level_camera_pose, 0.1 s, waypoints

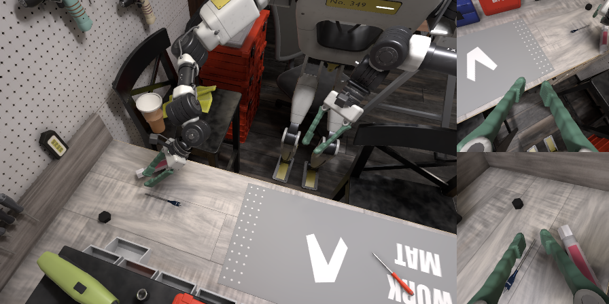R -293 803 461, -72 64 -27, -32 4 95, 29. L 242 665 491, -51 76 -40, -60 1 80, 30. Camera 896, -2 82 58, 100 2 0
R427701365428564473468504595029 L561666373449576460440501580030

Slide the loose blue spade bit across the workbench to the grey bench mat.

R427704363428565475470503595029 L559668372452578459435501576030
